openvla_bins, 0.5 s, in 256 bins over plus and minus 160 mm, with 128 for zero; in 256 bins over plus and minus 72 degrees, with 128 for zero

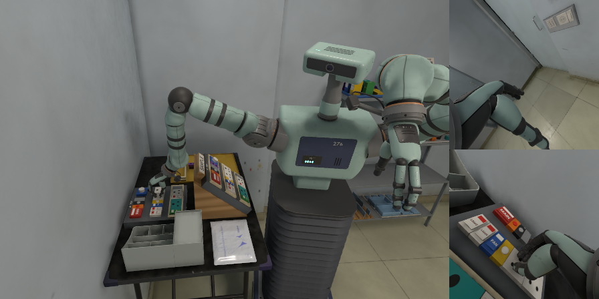R -295 201 1159, -3 89 46, -99 3 -11, 10, tips 13 28 104, 18 50 105, 4 52 105. L 297 67 476, -1 88 47, 12 -47 87, 81, tips 13 10 103, 18 -89 104, 3 -90 105. Base. Camera 783, 1 -88 -47

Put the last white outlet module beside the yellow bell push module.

128 127 127 128 128 128 54 127 125 129 128 130 128 128 129 128 129 128 128 128 128 128 255 128 128 128 128 128 128 128 128 128 128 128 128
